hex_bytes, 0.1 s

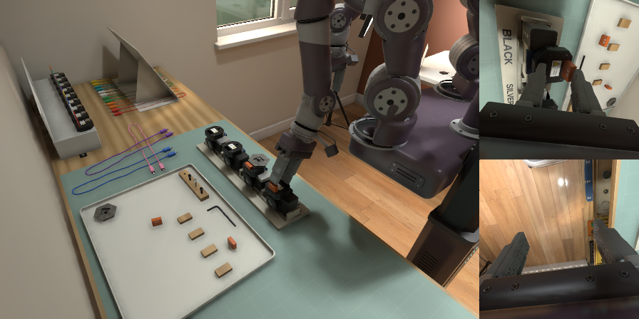R 281 436 916, 0 100 0, -82 0 -57, 94. L 110 536 601, -36 90 -25, -73 -44 -52, 38. Base. Camera 657, 0 62 79, 100 0 0

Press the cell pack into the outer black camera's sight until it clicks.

8008008008008008000008087FB81A81F7EE80298D800800800
